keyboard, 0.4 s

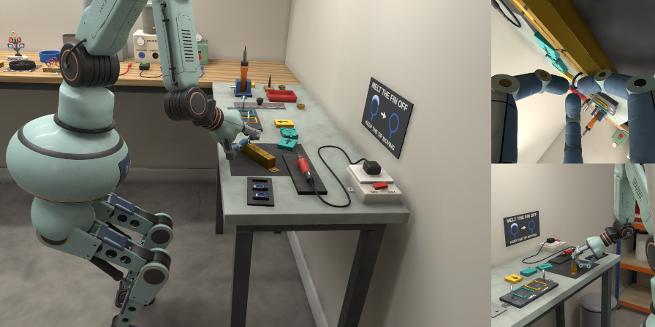R 35 414 962, 61 54 58, -78 26 57, 11, tips 0 -14 132, 12 7 133, -12 7 133. Base. Camera 462, 3 46 89, 100 -6 0

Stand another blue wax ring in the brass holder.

> a9 r9 s7
